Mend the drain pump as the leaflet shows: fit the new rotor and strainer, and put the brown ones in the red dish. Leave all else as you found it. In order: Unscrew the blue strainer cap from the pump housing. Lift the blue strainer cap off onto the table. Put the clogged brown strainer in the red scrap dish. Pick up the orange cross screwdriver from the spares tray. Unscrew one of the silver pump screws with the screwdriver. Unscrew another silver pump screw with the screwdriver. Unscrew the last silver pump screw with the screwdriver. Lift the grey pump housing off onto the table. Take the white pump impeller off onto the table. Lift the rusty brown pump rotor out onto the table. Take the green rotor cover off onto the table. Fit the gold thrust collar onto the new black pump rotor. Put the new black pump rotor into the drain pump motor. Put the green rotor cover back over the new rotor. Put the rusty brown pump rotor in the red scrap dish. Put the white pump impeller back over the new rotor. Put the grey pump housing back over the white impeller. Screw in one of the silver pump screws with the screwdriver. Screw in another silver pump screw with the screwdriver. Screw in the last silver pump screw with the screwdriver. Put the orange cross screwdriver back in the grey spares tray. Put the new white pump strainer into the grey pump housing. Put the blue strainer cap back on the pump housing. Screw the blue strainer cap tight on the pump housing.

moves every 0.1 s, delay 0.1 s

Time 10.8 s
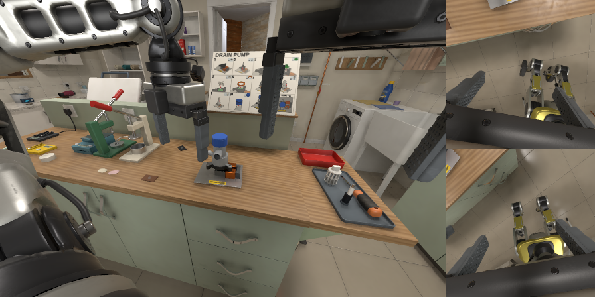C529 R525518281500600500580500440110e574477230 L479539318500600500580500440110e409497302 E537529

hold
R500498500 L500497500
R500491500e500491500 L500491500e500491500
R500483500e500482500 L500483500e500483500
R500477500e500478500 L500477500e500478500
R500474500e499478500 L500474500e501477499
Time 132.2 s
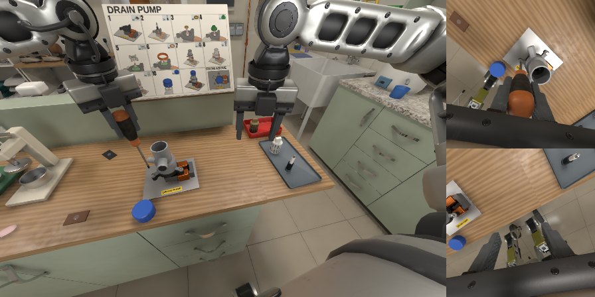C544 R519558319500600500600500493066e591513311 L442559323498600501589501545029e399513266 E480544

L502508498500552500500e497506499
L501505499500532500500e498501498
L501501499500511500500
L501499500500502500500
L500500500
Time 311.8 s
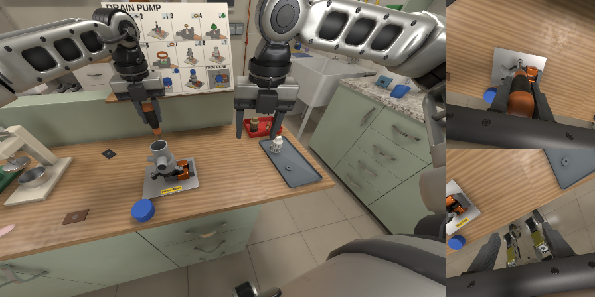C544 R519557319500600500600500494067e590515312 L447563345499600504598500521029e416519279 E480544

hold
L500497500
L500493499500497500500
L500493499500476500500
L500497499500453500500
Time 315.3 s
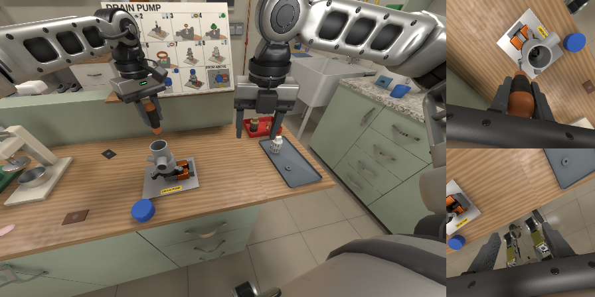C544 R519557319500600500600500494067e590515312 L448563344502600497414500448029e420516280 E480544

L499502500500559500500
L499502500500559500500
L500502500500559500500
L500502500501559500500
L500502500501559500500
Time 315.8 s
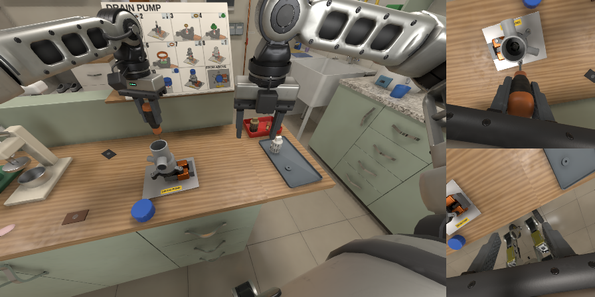C544 R519557319500600500600500494067e590515312 L448563344498600497414499551029e420517280 E480544

L499502501500555500500
L500502501500536500500
L500502501500515500500
hold
hold
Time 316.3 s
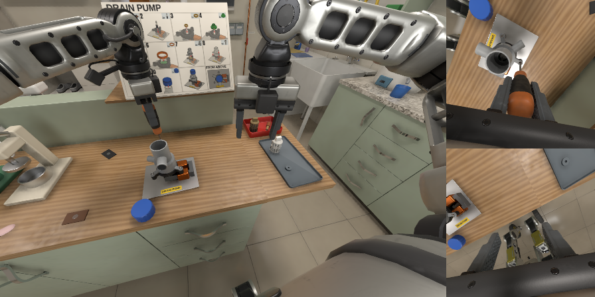C544 R519557319500600500600500494067e590515312 L447563344497600499451500587029e420517280 E480544

L501502500500501500500
L501501500500492500500
L501500500500485500500
L500498500500488499500
L500496500
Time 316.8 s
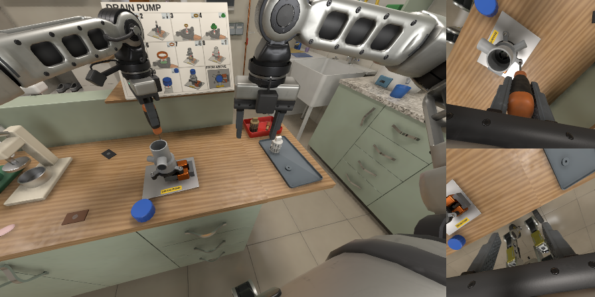C544 R519557319500600500600500494067e590515312 L447563344497600498438500579029e420517280 E480544

L501494500
L501495500
L500497500
hold
hold
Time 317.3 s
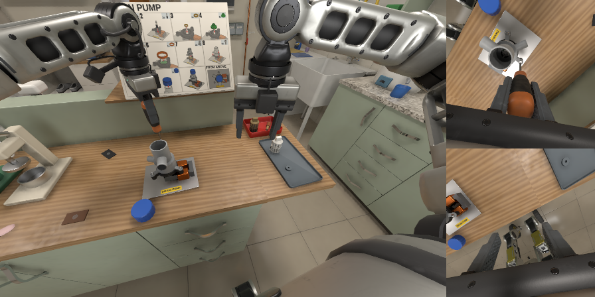C544 R519557319500600500600500494067e590515312 L448561344498600498438500578029e420516280 E480544

L502498500500484501500
L505496500500468501500
L508496500500463500500
L510496499501463500500
L513496498501463500500
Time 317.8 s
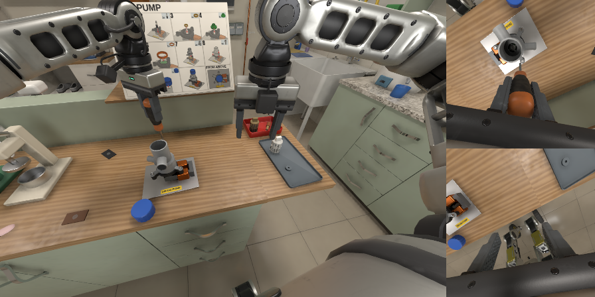C544 R519557319500600500600500494067e590515312 L451560344498600497407499537029e422515280 E480544

L515496497500463500500
L516497495500463500500
L516499493500463500500e502494499
L515500491500463500500
L514500488500463499500
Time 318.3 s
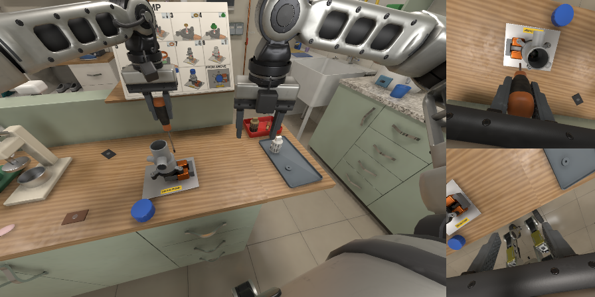C544 R519557319500600500600500494067e590515312 L460558340500600497408499462029e424512280 E480544

L512500486500463499500
L509500485500463500500
L506500485500463500500
L505499486500463500500
L503499488499463500500
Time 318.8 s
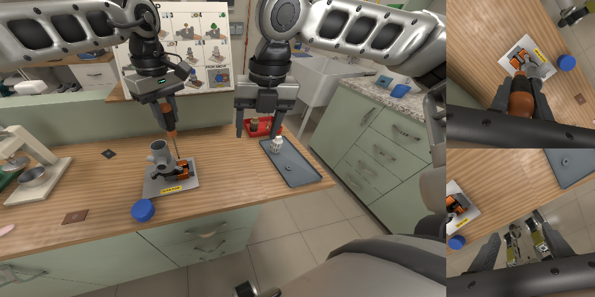C544 R519557319500600500600500494067e590515312 L464558333502600499448500415029e418509277 E480544

L502500489499463499500
L501500492500463499500
L499500495500465500500
L500500498500478500500
hold
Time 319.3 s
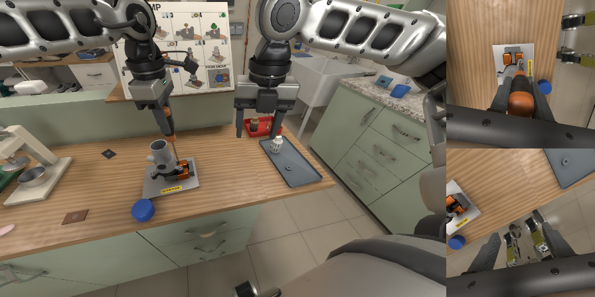C544 R519557319500600500600500494067e590515312 L464559329503600500507500400029e415507275 E480544

hold
hold
L499503499
L499507499
L499508499
L500506500
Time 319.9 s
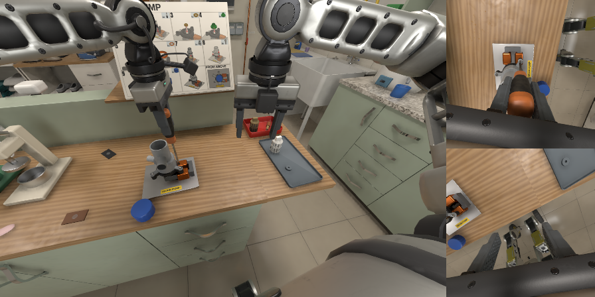C544 R519557319500600500600500494067e590515312 L464560329503600500507500400029e415508275 E480544

L500505500
L500505500500504500500
L500503500500524500500
L500502499499546500500
L500502499499557500500
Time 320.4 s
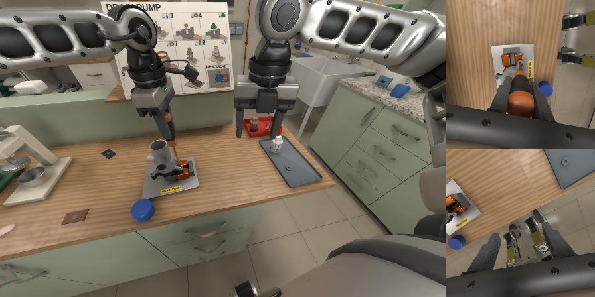C544 R519557319500600500600500494067e590515312 L464562329503600499472500404029e415510276 E480544

L500502499500560500500
L499502499500560500500
L499502499500560500500
L499502499500560501500
L499502500500560501500
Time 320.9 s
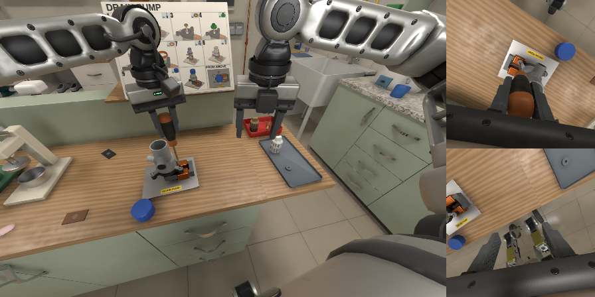C544 R519557319500600500600500494067e590515312 L464562328501600497404500473029e416514277 E480544

L499502500499559501500
L499502500500559500500
L499502500500560500500
L499502501500560500500e499501500
L499502501500560500500
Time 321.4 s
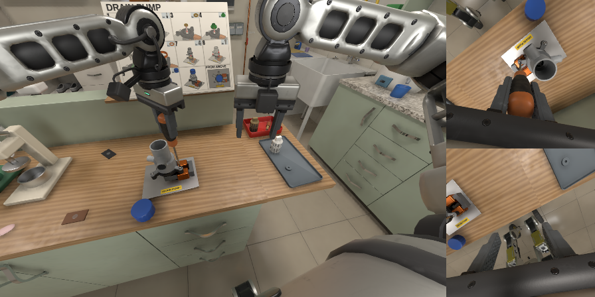C544 R519557319500600500600500494067e590515312 L464562328496600498442499582029e416515278 E480544

L499502501500560500500
L499502501500560500500
L500502501500559500500
L500502501500559500500
L500502501500560500500
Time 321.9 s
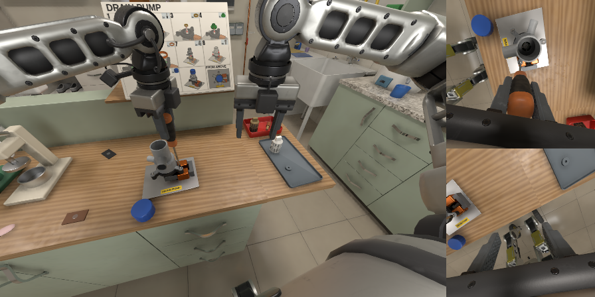C544 R519557319500600500600500494067e590515312 L463563329496600502538499593029e414517277 E480544

L500502501499560500500
L500502501499560500500
L501502501500560500500
L501501500500556500500
L501497500500535500500
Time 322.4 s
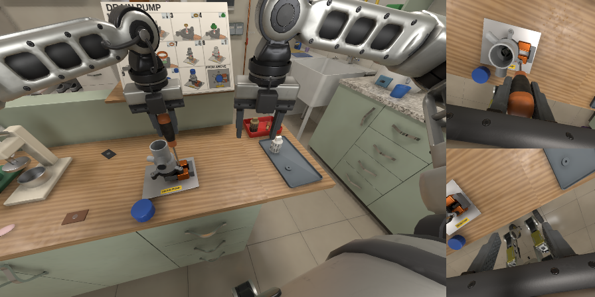C544 R519557319500600500600500494067e590515312 L464563329500600504600500507029e413520277 E480544

L500493500500508500500
L500493500500477500500
L500497500500453500500
L499501500500443500500
L499502499500442500500
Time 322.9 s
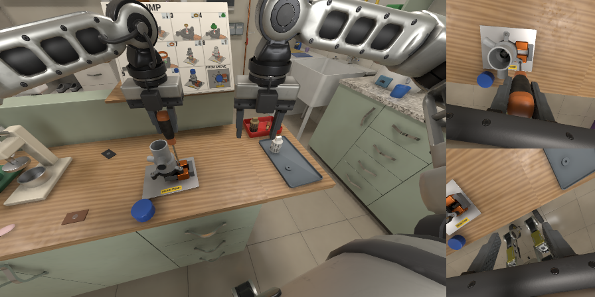C544 R519557319500600500600500494067e590515312 L463561329498600504590500544029e414518277 E480544

L500501499500441500500e503494500
L500500499500441500500
L500500499501441500500
L500500499501441500500
L500500499500441500500
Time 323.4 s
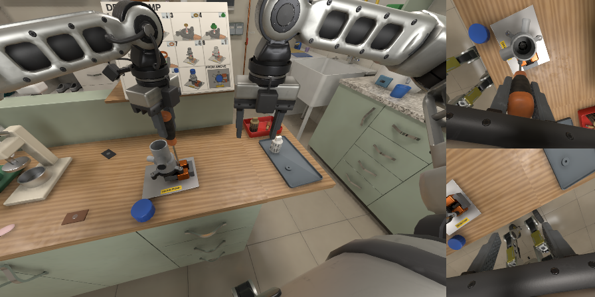C544 R519557319500600500600500494067e590515312 L463561329496600501500499600029e415515277 E480544

L501500500500441500500
L501500500501441500500
L501499500501441500500
L501499499500441500500
L501500500500441500500e500493498
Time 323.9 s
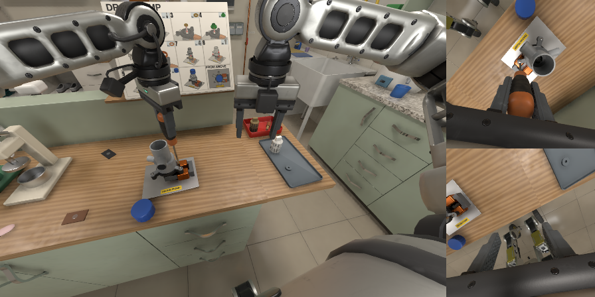C544 R519557319500600500600500494067e590515312 L464561328497600497410499544029e417514278 E480544

L501500500501441500500
L500499500501441500500
L500500500500441500500
L500500501500441500500
L501500501500441500500
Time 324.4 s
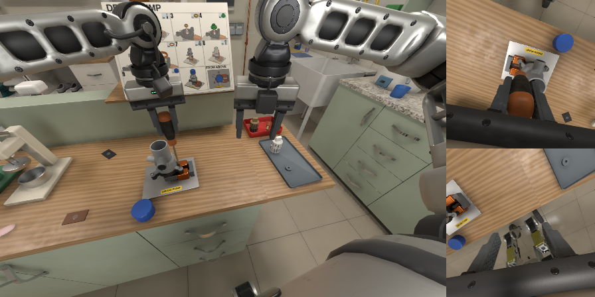C544 R519557319500600500600500494067e590515312 L464562329501600497415499448029e416511276 E480544

L500499501500441500500
L500499501500441500500
L500501500500445500500
L500504500500466500500
L500506500500492500500
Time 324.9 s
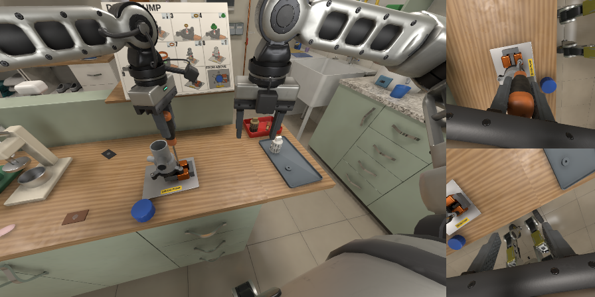C544 R519557319500600500600500494067e590515312 L464562329503600499502499400029e415508275 E480544

L500505500500523500500
L500502499500547500500
L499502499500558500500
L499502499499560500500
L500502499500560501500
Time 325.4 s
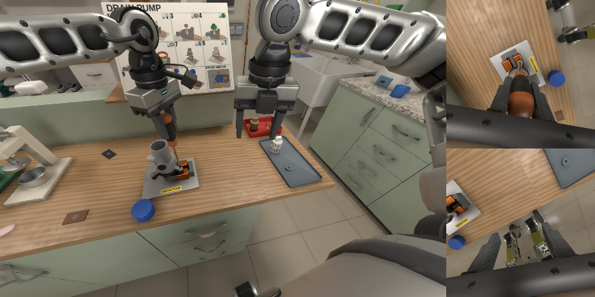C544 R519557319500600500600500494067e590515312 L464563329503600497433500426029e415512276 E480544

L500502499500560501500
L499502500500560500500
L498502500499560500500
L499502500500560500500
L499502500500560500500
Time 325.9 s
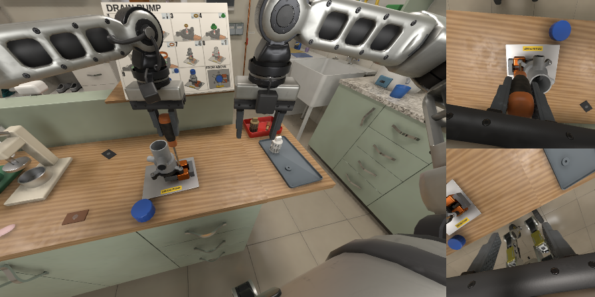C544 R519557319500600500600500494067e590515312 L464563328499600496401500517029e416515278 E480544

L499502500500560500500
L499502501500561500500
L499502501500561500500e499501500
L500502501500560500500
L500502501500560500500
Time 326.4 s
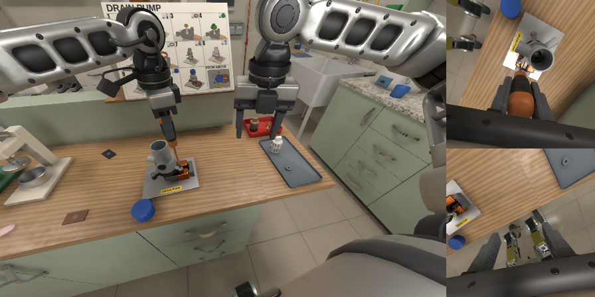C544 R519557319500600500600500494067e590515312 L463563329496600500483499599029e415516278 E480544

L500502501500560500500
L500502501500560500500
L500502501500560500500
L500502501499560500500
L500502501499560500500
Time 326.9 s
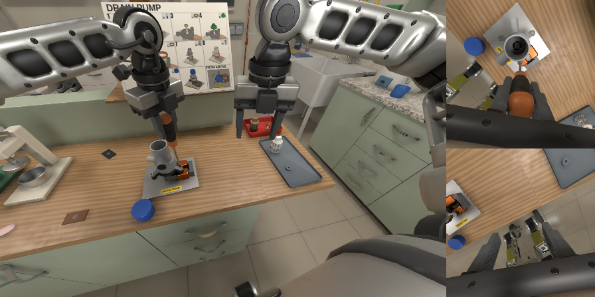C544 R519557319500600500600500494067e590515312 L463563329498600503574499567029e414518277 E480544

L501502501500560500500
L501502500500556500500
L500502500500536500500
L500502500
hold
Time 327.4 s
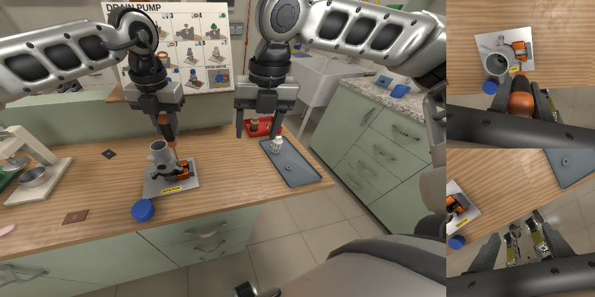C544 R519557319500600500600500494067e590515312 L464563329501600504599500487029e413520277 E480544

hold
L500497500
L500493500500497500500
L500493500500476500500
L500497500500453500500
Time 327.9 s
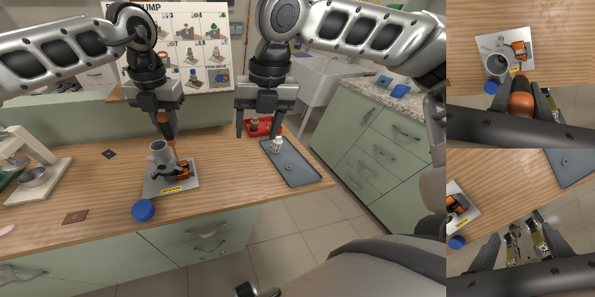C544 R519557319500600500600500494067e590515312 L464561329500600504600500502029e413518277 E480544

L500501499500443500500
L499502499500442500500
L499502499500441500500e503493500
L500500499500441500500
L500499499501441500500
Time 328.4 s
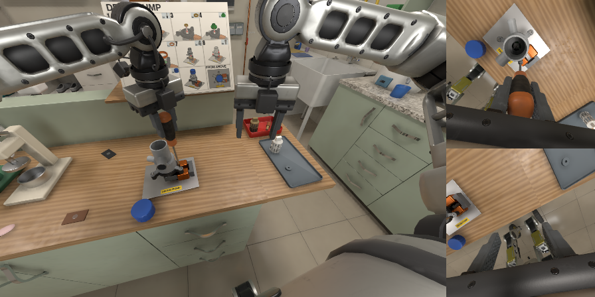C544 R519557319500600500600500494067e590515312 L463561329496600502544500590029e415516277 E480544

L500500499501441500500
L500500500500441500500
L501500500500441500500
L501500500501441500500
L501499499501441500500
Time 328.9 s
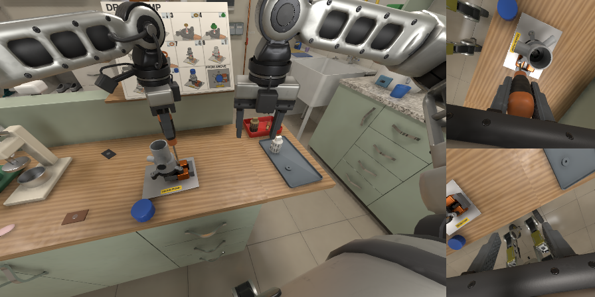C544 R519557319500600500600500494067e590515312 L464561329496600498438499579029e416514277 E480544

L501499499500441500500
L501500500500441500500
L501500500500441500500
L500500501501441500500
L500500501501441500500
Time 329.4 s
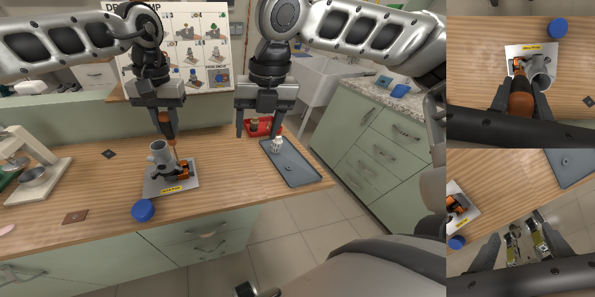C544 R519557319500600500600500494067e590515312 L464561329500600497405499468029e416512277 E480544

L500500500500441500500e498492497
L501499500500441500500
L500499501500441500500
L500500501500441500500
L500500501500445500500
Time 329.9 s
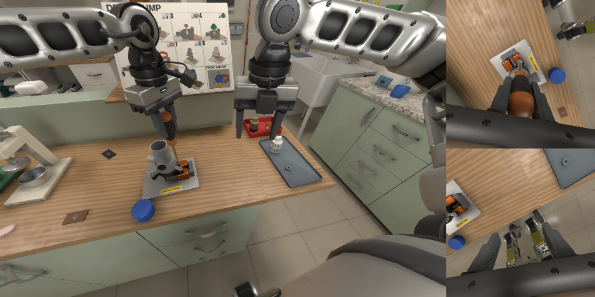C544 R519557319500600500600500494067e590515312 L464562329503600499476499403029e415508275 E480544

L500504500500466500500
L500507500500492500500
L499505500500522500500
L499503499500547500500
L500502499500558500500
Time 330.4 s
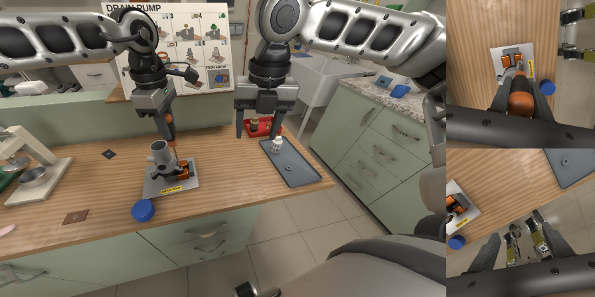C544 R519557319500600500600500494067e590515312 L464563329503600498461500408029e415510275 E480544

L500502499500560501500
L499502500500560501500
L499502500499560500500
L499502500500560500500
L499502499500560500500
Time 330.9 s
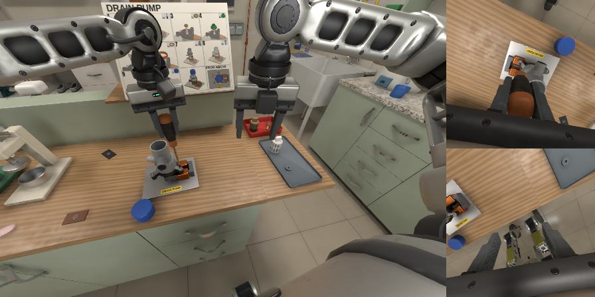C544 R519557319500600500600500494067e590515312 L464563328500600496401499484029e416513277 E480544

L499502500500560500500
L499502500500560500500
L499502500500560500500
L499502500500560500500
L499502501500560500500
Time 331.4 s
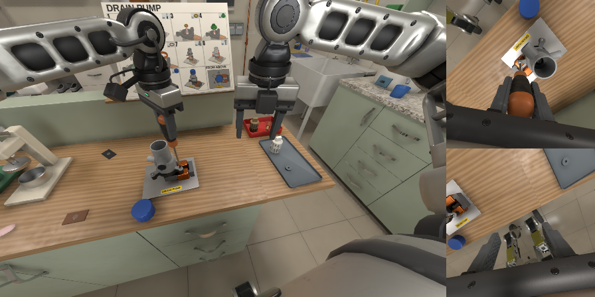C544 R519557319500600500600500494067e590515312 L464563328497600498442499582029e416516278 E480544

L499502501500560500500e498500499
L500502501500560500500
L500502501500560500500
L500502501500560500500
L500502501499560500500
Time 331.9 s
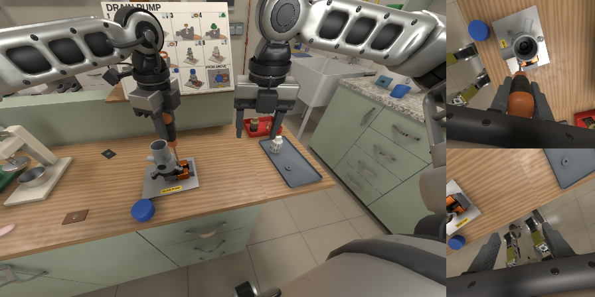C544 R519557319500600500600500494067e590515312 L463563329497600503548499588029e414516277 E480544

L500502501499560500500
L501502501500560500500
L501502500500560500500
L501501500500556500500
L500497500499536500500
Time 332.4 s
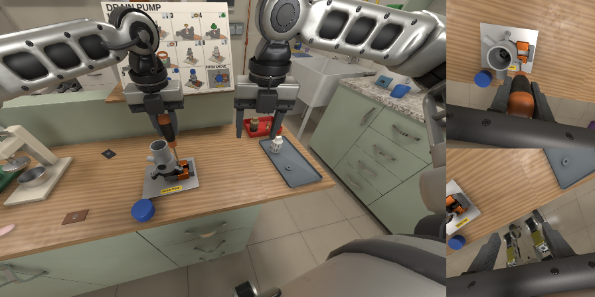C544 R519557319500600500600500494067e590515312 L464563329501600504600500497029e413519277 E480544

L500493500499509500500
L500493500500477500500
L500497500501453501500
L500501499500443500500
L500502499500442500500
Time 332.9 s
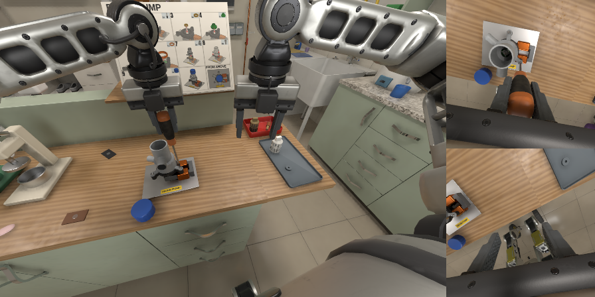C544 R519557319500600500600500494067e590515312 L464561329499600503590500544029e414517277 E480544

L500501500500441500500
L500500499501441500500
L499500499501441500500e502494500
L500500499500441500500
L501500499500441500500
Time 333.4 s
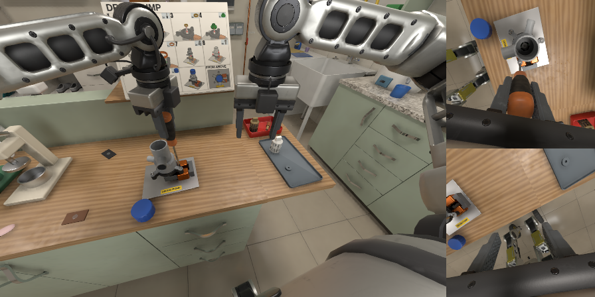C544 R519557319500600500600500494067e590515312 L463562329496600500500500600029e415515277 E480544

L501500499500441500500
L500499500501441500500
L500499500501441500500
L501500500500441500500e501493498
L501500500500441500500
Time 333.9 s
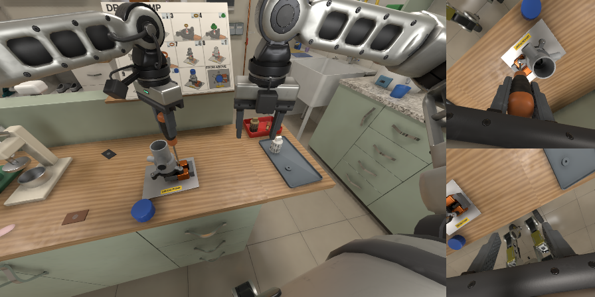C544 R519557319500600500600500494067e590515312 L464562328497600497410499544029e417513277 E480544

L501499500501441500500
L501500500500441500500
L501500500500441500500
L501500501500441500500
L500499501500441500500
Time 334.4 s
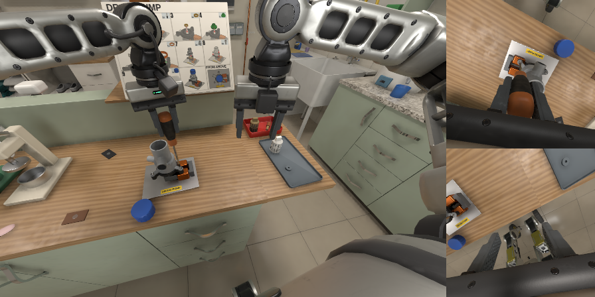C544 R519557319500600500600500494067e590515312 L464562329501600497421499439029e416510276 E480544

L500500501500441500500
L499500501500441500500
L500500501500445500500
L500504500500466500500
L500507500500488500500
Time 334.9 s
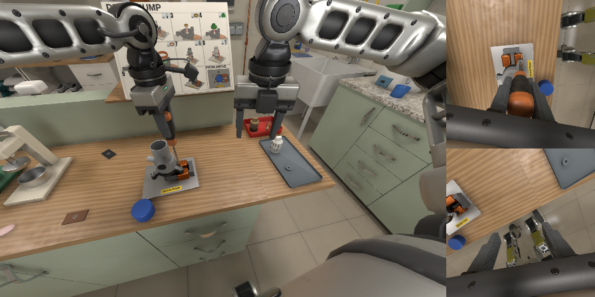C544 R519557319500600500600500494067e590515312 L464563329504600500506500400029e415507275 E480544

L500505500
hold
hold
hold
L500503500500525500500
L500502499500550500500
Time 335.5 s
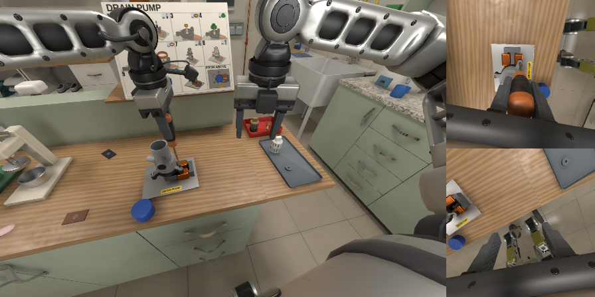C544 R519557319500600500600500494067e590515312 L464563329504600499493500400029e415508275 E480544

L500502499500559501500
L499502499500560501500
L499502499500560500500
L499502500500560500500
L499502500500561500500
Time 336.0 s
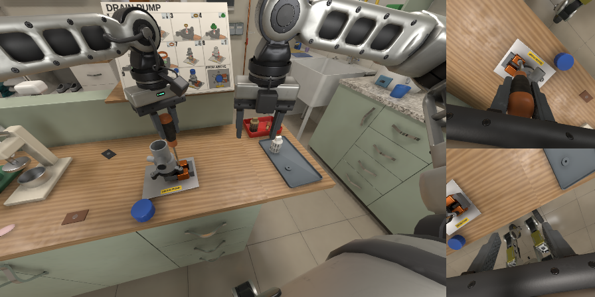C544 R519557319500600500600500494067e590515312 L464563328501600497408500462029e416512277 E480544

L499502500500561500500
L499502500500560500500e501502501
L499502500500560501500
L499502500500560501500
L499502501500561500500
